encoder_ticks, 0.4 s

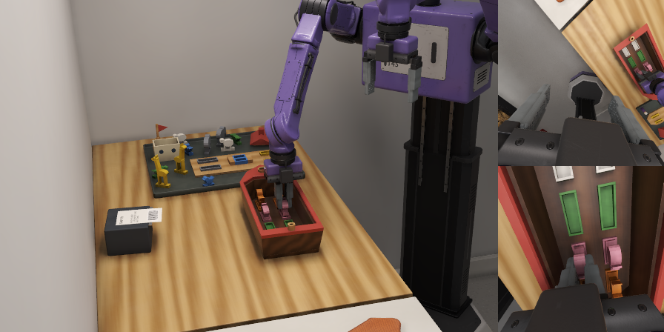R joints 115 -13 2 80 17 -41 -32, 551 -148 872, 0 0 -100, 76 -65 0, 15. L joints 146 0 13 64 23 -100 42, 586 175 1246, 0 0 -100, 0 -100 0, 94. Torso joints 828. Base. Camera 1914 874 1739, -70 -59 -41, -62 78 -4
3360,1895,2069,2956,2245,1585,1689,15,3708,2049,2197,2775,2312,916,2530,94,828,0,0,2048

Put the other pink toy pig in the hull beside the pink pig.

3342,1894,2066,2945,2242,1593,1688,0,3709,2049,2197,2776,2312,916,2530,94,828,0,0,2048
